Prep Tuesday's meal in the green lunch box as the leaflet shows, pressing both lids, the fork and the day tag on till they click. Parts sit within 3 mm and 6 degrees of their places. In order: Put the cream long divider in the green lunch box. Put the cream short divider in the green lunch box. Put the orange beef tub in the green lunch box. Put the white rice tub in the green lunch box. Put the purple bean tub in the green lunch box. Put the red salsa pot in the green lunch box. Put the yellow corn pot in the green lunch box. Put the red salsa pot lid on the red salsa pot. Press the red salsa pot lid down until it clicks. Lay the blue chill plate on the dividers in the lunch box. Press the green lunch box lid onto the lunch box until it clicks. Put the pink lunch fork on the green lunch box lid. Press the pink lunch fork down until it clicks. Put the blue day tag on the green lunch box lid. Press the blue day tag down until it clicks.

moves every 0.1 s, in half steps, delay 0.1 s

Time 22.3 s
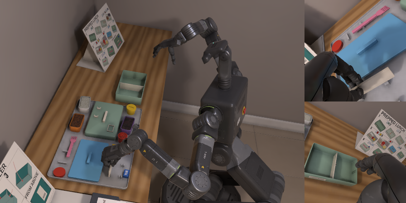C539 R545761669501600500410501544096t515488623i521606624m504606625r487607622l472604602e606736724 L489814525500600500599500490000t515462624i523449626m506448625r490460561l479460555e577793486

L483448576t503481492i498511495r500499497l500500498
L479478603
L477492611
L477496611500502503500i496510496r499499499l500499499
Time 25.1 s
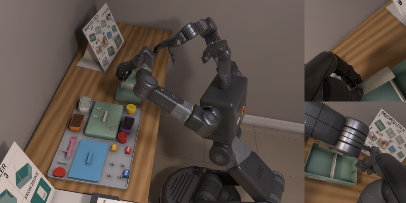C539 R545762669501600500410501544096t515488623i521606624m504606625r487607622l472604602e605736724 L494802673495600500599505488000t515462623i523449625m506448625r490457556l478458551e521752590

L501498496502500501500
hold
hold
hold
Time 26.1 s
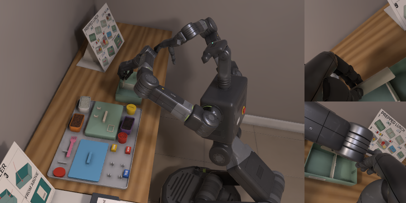C539 R545761669501600500410501544096t515488623i521606624m504606625r487607622l472604602e605736724 L494802674494600501599506489000t515462623i523449625m506448625r490457556l478458551e521752590

hold
hold
R524498512500496500500e533494516
R548498529500490500500e562498534
R574496548500486500500e582516551
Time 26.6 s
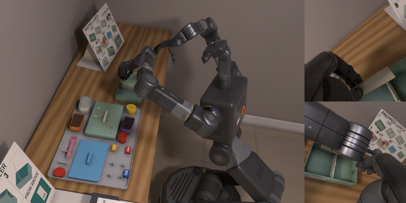C539 R547762670501600500410501543096t515488623i521606624m504606625r487607622l472604602e608735725 L494802673494600501599506489000t515462623i523449625m506448625r490457556l478458551e521752590

R590498559500482500500 L506498502
R597498564500482500500 L514502518
R597498564500482500500 L525504537
R595498563501480498500 L533508550
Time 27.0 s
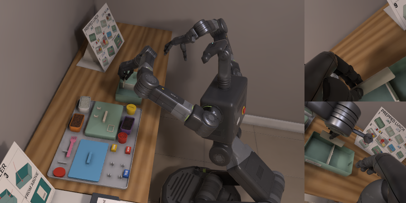C539 R564761682500600500405500533096t515488623i521606624m504606625r487607622l472604602e627742736 L495802675494600501599506489000t515462623i523449625m506448625r490457556l478458551e522752592

R595498563501480498500 L537508555e526506557
R596498561501482498500 L540508558e528512561
R593498559501482498500 L541506556500502503500e524526559
R575498546501484498500 L536508550e519540553
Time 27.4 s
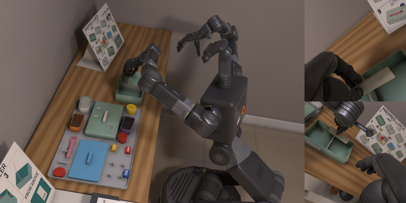C539 R584762695500600500402500519096t515488623i521606624m504606625r487607622l472604602e649754743 L502804687494600501599506488000t515462623i523449625m506448625r490457556l478458551e526753603

R553496533501488498500 L527506539e518536544
R528496515 L515504520e511524525
hold
hold
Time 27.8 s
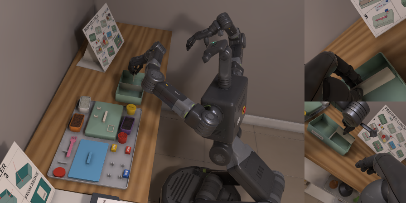C539 R596762703500600500401500511096t515488623i521606624m504606625r487607622l472604602e662763743 L508806695493600500599507488000t515462623i523449625m506448625r490457556l478458551e530760612

hold
hold
hold
hold
R502496494
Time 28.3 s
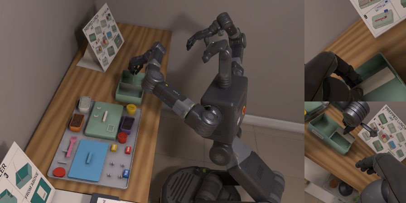C539 R596762703501600500401501511096t515488623i521606624m504606625r487607622l472604602e662763743 L508806695493600501599507488000t515462623i523449625m506448625r490457556l478458551e530760612

hold
R501496496
Lt502482493i497512494m500510494
hold
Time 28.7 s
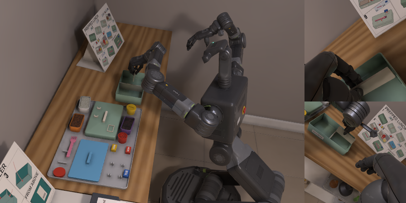C539 R596761703501600500401500511096t515488623i521606624m504606625r487607622l472604602e661762743 L508806695493600501599507488000t515462623i523449625m506448625r490457556l478458551e530760612

hold
L498504496502498504500i498512495m498509495
L496508495503496507500e498514503
L496512495504496505500e494522501
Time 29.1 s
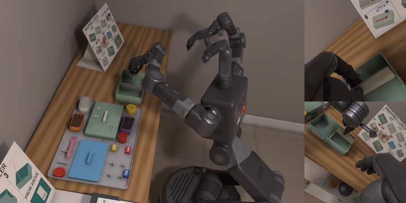C539 R596761703501600500401500511096t515488623i521606624m504606625r487607622l472604602e661762743 L508807695491600501599509489000t515462623i523449625m506448625r490457556l478458551e530760612

L500510497e495524504
L502506501
L502502504
L502500504
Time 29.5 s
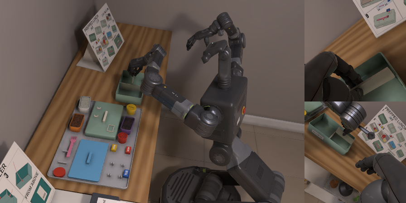C539 R596761703501600500401500511096t515488623i521606624m504606625r487607622l472604602e661763743 L507809695489599503599511490000t515462623i523449625m506448625r490457556l478458551e528764612

L502502501
L501506498
L501512498
R501498498 L502518497
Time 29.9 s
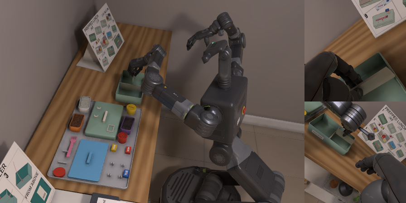C539 R596761703500600500401500511096t515488623i521606624m504606625r487607622l472604602e661762743 L507810696489599503599511490000t514462623i523449625m506448625r490457556l478458551e529765613

L502526497
L501534498
L501542498
L501536498
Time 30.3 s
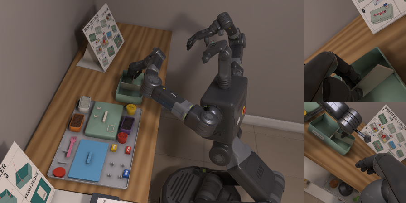C539 R596761703501600500401500511096t515488623i521606624m504606625r487607622l472604602e661763743 L507815696489599503599511490000t514462623i523449625m505448625r490457556l478458551e528768612

L502536497
L502528497
L502520497
hold
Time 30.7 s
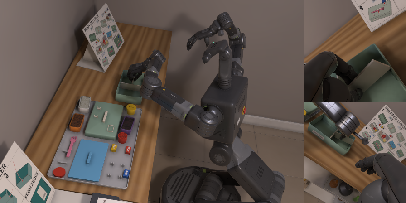C539 R596761703501600500401500511096t515488623i521606624m504606625r487607622l472604602e661763743 L507819696489599503599511490000t514462623i523449625m505448624r490457556l478458551e528770613

hold
Lt502491497i499506498m500505498
Lt500501500i500501500m500501500
Li500499500m500499500
Lt500502500i499499500m500499500
Lt500501500i500498500m500498500
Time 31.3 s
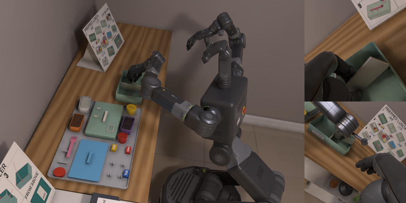C539 R596761703501600500401501511096t515488623i521606624m504606625r487607622l472604602e661763743 L507821696490599502599511490001t513464624i523448626m506447625r490457556l478458551e528771613

Lt500502500i500497500m500497500
Lt501508500i500486500m500489499r500502504l501502502
L500496497t501514500i500481500m500484500r500501503l500501503
Lt501518501i500480500m500481501r500502507l501502506
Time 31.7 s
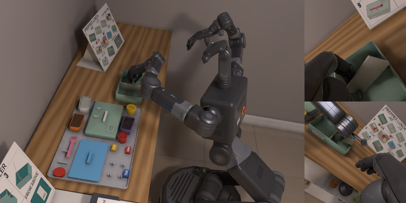C539 R596761703500600500401500511096t515488623i521606624m504606625r487607622l472604602e661763743 L508821696489599503599511490009t514467624i523443626m506443625r490457556l478458551e528771612

Lt501519501i500483500m500482501r500500504l500501504
Lt501518500i500485499m500483500r500500504
Lt500510500r500500502l500500502
Lt500504500r500500502
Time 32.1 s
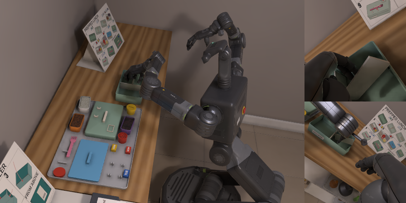C539 R596761703501600500401500511096t515488623i521606624m504606625r487607622l472604602e661763743 L507821696489599502599511490054t515489625i523420626m506420626r490458563l478460556e528771612

hold
Lm501500500r500501501l500500501
Lr500501501
L500484497
L501458496r500501501l501500501
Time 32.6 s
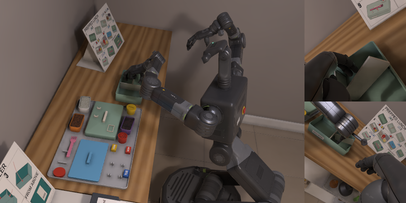C539 R596761703501600500401500511096t515488623i521606624m504606625r487607622l472604602e661763743 L507821696489599502599511490064t515493625i523414625m507414625r490459565l478460559e528771612

L489440480
L470438452498500499500r500500501l501501501
L450454425500500497500
R499498494500500500500 L439478410500500497500
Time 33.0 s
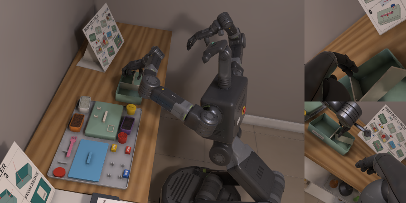C539 R596761703500600500401500511096t515488623i521606624m504606625r487607622l472604602e661763743 L503810690490599502599510490064t515493625i523414625m507414625r490460566l479461560e526766608

L435494405500500497500
L435498405500500497500e466502410
L435498405500500497500e473500407
L435496402498500496500e478502406
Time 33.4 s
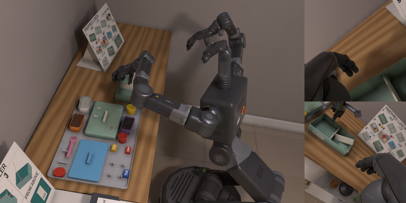C539 R596761703501600500401501511096t515488623i521606624m504606625r487607622l472604602e661763743 L490808670492600502599509490064t515493625i523414625m507414625r490460566l479461560e517766590

L436500403e484506412
L435498402500500497500e489506409
L435500402500500497500e493510417
L435498405501500496500e499508418
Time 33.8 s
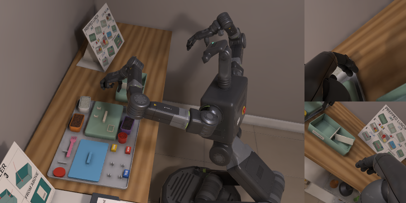C539 R596761703501600500401501511096t515488623i521606624m504606625r487607622l472604602e661763743 L476808651494600501599506490064t515493625i523414625m507414625r490460566l479461560e513767570

L435498405e503508423
L435498402500500497500e505506430
L436502403e509510433
L433502404500500497500e510510441
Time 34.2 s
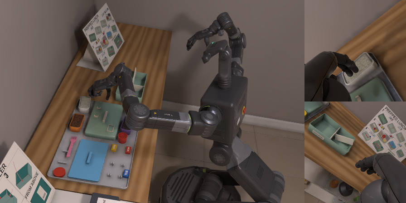C539 R596761703500600500401500511096t515488623i521606624m504606625r487607622l472604602e662763743 L462808631497600501599504490064t515493625i523414625m507414625r490460566l479461560e514769554

L435500405500500497500e511512446
L435500402500500497500e511508454
L436502403500500497500e510508458
L437500406e509508467
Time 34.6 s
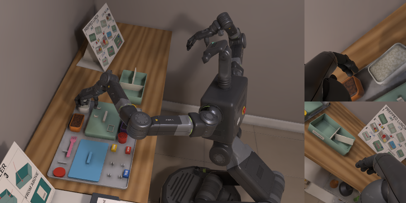C539 R596761702501600500401500511096t515488623i521606624m504606625r487607622l472604602e662763743 L449809611499600501599501489064t515493625i523414625m507414625r490460566l479461560e516771542

L448506421498500499500e506508477
L465514446
R503498500 L482518473
L494510488
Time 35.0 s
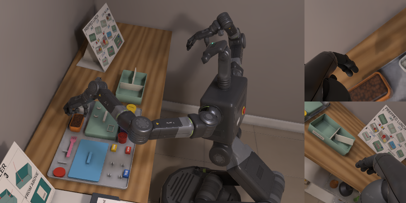C539 R596761702500600500401500511096t515488623i521606624m504606625r487607622l472604602e661763743 L439812597500600500599500489064t515493625i523414625m507414625r490460566l479461560e517772537

hold
hold
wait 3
L502498501
hold
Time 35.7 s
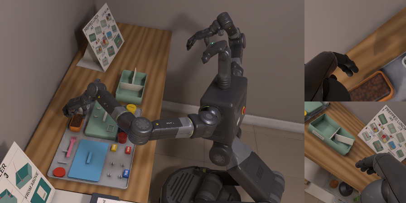C539 R596761702501600500401500511096t515488623i521606624m504606625r487607622l472604602e661763743 L438813596500600500599500489064t515493625i523414625m507414625r490460566l479461560e517773536

hold
hold
L511484513503500500500t500495500i501507501m500506500
L522474528504500498500t500490500i501513501m500511500
L541474553508500499500t500489500i500512500m500512500
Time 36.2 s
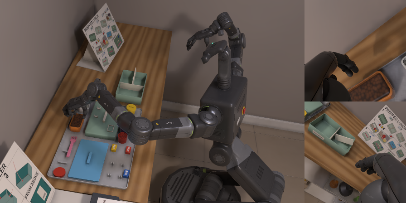C539 R596761702501600500401501511096t515488623i521606624m504606625r487607622l472604602e661763743 L439812597500600501599500489062t515492625i523415625m507415625r490460566l479461560e517773537

L555486571510502497500t500489500i500512500m500512500
L563494584511502498500t500490500i500506500m500510500e494498518
L564496587512502496500t500491500i500505500m500505500e494496523
L563494584512500496500t500496500i500503500m500504500e492494529
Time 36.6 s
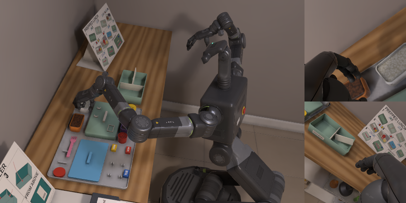C539 R596761702501600500401500511096t515488623i521606624m504606625r487607622l472604602e661763743 L449809611501600507599499488034t515479625i524430626m507430625r490460566l479461560e516772539

L563494584512500496500m500501500e491498533
L563494584512502496500t500495498i499504499m499504499r500500499l500500499e491498537
L565496588512502496500t500498500i500501500m500501500r499500500l500499500e490500542
L565496585512502496500e490500545
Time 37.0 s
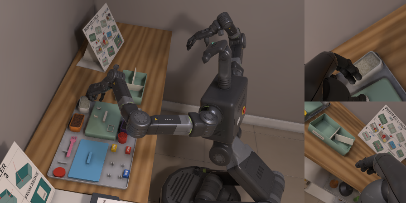C539 R596761703501600500401501511096t515488623i521606624m504606625r487607622l472604602e661763743 L462808630504599516599498488025t515473624i524434625m506434625r490460566l479461560e515771546

L565496585512502496500e491502547
L561494583512500496500m500499500e493500551
L565498585512500496500r501500500l500501500e494502557
L563496584512502496500e497502557
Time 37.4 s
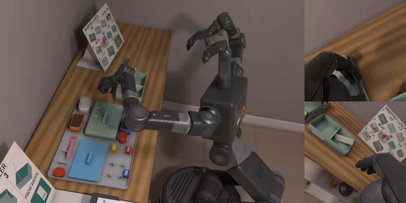C539 R596761703501600500401501511096t515488623i521606624m504606625r487607622l472604602e661763743 L475808648506597524599497487023t515472625i524434626m507434625r489460566l479460560e513771555

L565498585512502496500e497504559
L563496584514502498500e499504563
L563498584512502496500e503504566
L563496584512502496500e506504568
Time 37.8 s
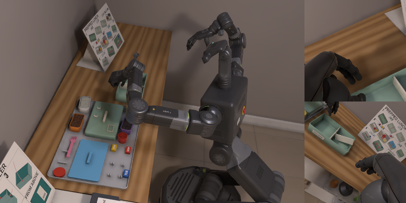C539 R596761703501600500401501511096t515488623i521606624m504606625r487607622l472604602e661763743 L488807666509594532599496485024t515473625i524434626m506434625r490460566l479461560e512772568

L565498585512500496500e509506570
L561500580514500498500e511508567
L557498575512500496500e514506564
L549498562510502497500e514506556
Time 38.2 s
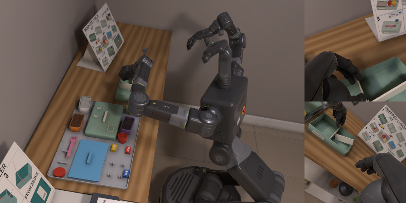C539 R596761703500600500401500511096t515488623i521606624m504606625r487607622l472604602e661762743 L501807685511591540599495485024t515473625i524434626m506434625r490460566l479461560e514772582

L535498544508502499500e511504540
L518498523
hold
hold
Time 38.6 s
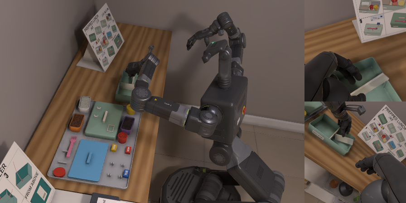C539 R596761703500600500401500511096t515488623i521606624m504606625r487607622l472604602e661762743 L509807695513588545598494483024t515473625i524434626m506434625r490460566l479461560e516773591

hold
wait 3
L501496496
hold
hold
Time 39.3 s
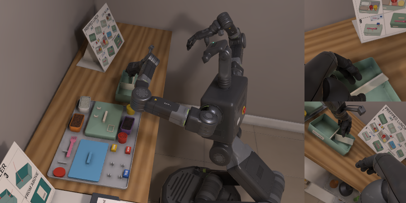C539 R596761703500600500401500511096t515488623i521606624m504606625r487607622l472604602e661762743 L509807695513588545598494483024t515473625i524434626m506434625r490460566l479461560e516773591

L500498497
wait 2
L497518498499498502500
L491536499498496503500
L493546500
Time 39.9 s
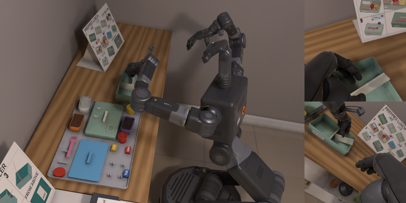C539 R596761703500600500401500511096t515488623i521606624m504606625r487607622l472604602e661762743 L508810695512589545599495484024t515473625i524434626m506434625r490460566l479461560e516774591

L497536500
L501522498
hold
hold
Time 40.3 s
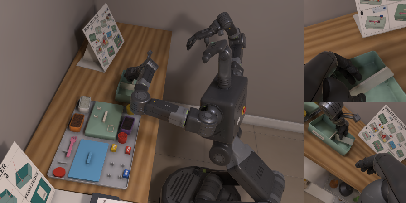C539 R596761703501600500401500511096t515488623i521606624m504606625r487607622l472604602e661762743 L507817695511589544599495485024t515473625i524434626m506434625r490460566l479461560e516778591

hold
Lt500494500i500506500m500505500
hold
Lt500494500i500506500m500505500
Lt500494500i500506500m500505500
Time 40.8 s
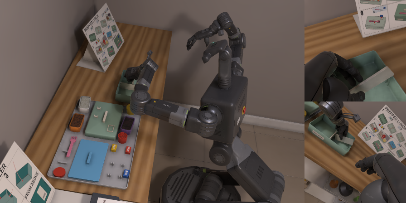C539 R596761703500600500401500511096t515488623i521606624m504606625r487607622l472604602e661762743 L507817695511589544599495485014t515468625i524439626m506438625r490460566l479461560e516778591

Lt500494500i500506500m500505500
Lt500494500i500506500m500505500
Lt500494499i500507499m500505500
Lt500498499i500503499m500505500
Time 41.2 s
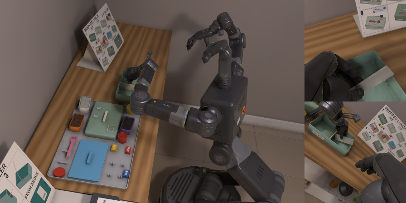C539 R596761703500600500401500511096t515488623i521606624m504606625r487607622l472604602e661762743 L507817695511589544599495485003t515462625i524445626m506444625r490460566l479461560e516778591

Lt500499499i499501499m500505500
Lt500492498i498504499m500502499
Lt502483495i498507498m499504497r500500497l501499498
Lt503475491i498511496m499507495
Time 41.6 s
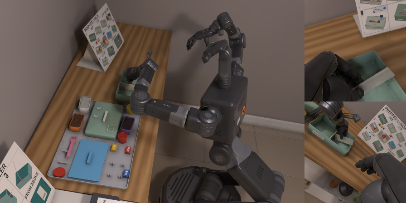C539 R596761703500600500401500511096t515488623i521606624m504606625r487607622l472604602e661762743 L507817695511589544599496485001t515462625i524447626m507446626r490460566l479461560e516778591

L501490498497500500500t503476490i497512495m499509494l501500497
L501476498493498503500t502477490m499510495r500500497l500500497
L502466501485498507500
L502470504479498509500i497513495r500500497l500500498
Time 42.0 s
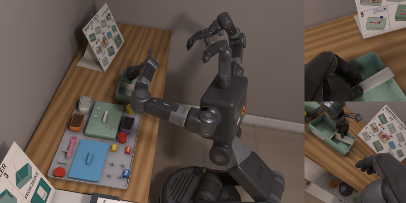C539 R596761703501600500401501511096t515488623i521606624m504606625r487607622l472604602e661762743 L507814695509591541599496486000t515460625i524447626m506446625r491460562l479461556e517777592

L502476504474498509500r499500497l500499498
L502478504473498510500e525462547
L502478504473498510500t503478491r500499497l500499498e530462548
L501478506473498510500
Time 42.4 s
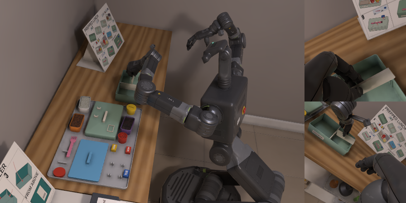C539 R596761703501600500401501511096t515488623i521606624m504606625r487607622l472604602e661763743 L507810696503597524599501487000t514460625i524447626m506445625r490460559l479460554e521769601

L501478506472498512500i497512495r500499498l500499498
L504482505472498512500
L502484501476498510500
L501488496483498507500r500499499l500499499
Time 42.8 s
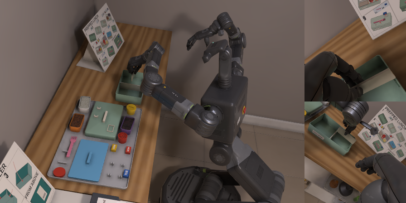C539 R596761703501600500401501511096t515488623i521606624m504606625r487607622l472604602e661762743 L507806697495600504599506488000t515460625i524447626m506445625r490459557l478459552e528764611

L499492492489500505500
hold
Lr499499499
hold
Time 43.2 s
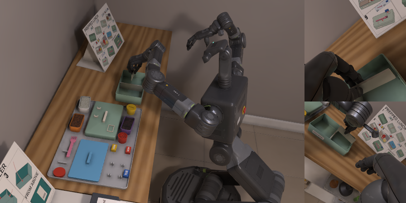C539 R596761703501600500401500511096t515488623i521606624m504606625r487607622l472604602e661762743 L507805696492600497599507488000t515460625i524447626m506445625r490458556l478458551e531762614

hold
L502500497503492500500
L505502496506484499500
L505508496
L503512495503496500500
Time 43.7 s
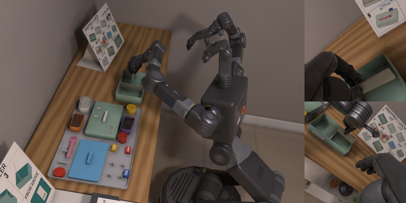C539 R596761703500600500401500511096t515488623i521606624m504606625r487607622l472604602e661762743 L507806696493600499600507495000t515460625i524447626m506445625r489457556l478458551e531763615

L501514496
L500514497
L500508497
hold
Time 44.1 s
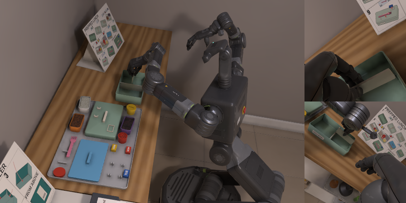C539 R596761703500600500401500511096t515488623i521606624m504606625r487607622l472604602e661762743 L507809696493600500600507495000t515460625i524447626m506445625r489457556l478458551e531764615

hold
L501496498498498499500
L503496500
L503498502
L502498504503500500500
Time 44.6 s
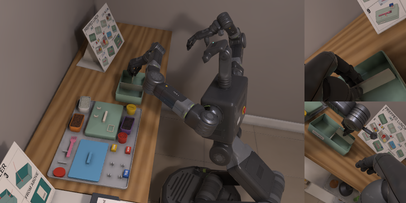C539 R596761703500600500401500511096t515488623i521606624m504606625r487607622l472604602e661762743 L507809696494600499600506496000t515460625i524447626m506445625r489457556l478458551e531765615

L502500501
L501504498506500499500
L502508497
L501510496504500501500
